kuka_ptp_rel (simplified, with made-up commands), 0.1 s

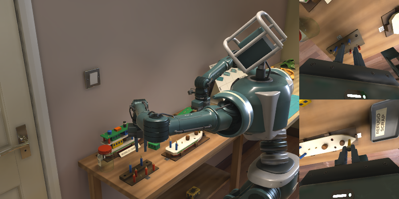R joints 105 27 -106 118 -83 75 -91, 355 -60 116, 1 0 -100, 0 -100 0, 13. L joints 110 74 -115 114 92 -83 -7, 392 354 107, 0 0 -100, -71 -71 0, 26. Torso joints 352. Base. Camera -479 1213 817, 64 -68 -36, -73 -68 -2

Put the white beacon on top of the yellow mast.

R: PTP_REL {A1 0.51, A2 0.13, A3 0.39, A4 0.31, A5 0.21, A6 0.27, A7 0.15}
R: GRIP(23.9)
L: PTP_REL {A1 0.04, A2 0.09, A3 0.01, A4 0.11, A5 -0.03, A6 -0.03, A7 0.03}
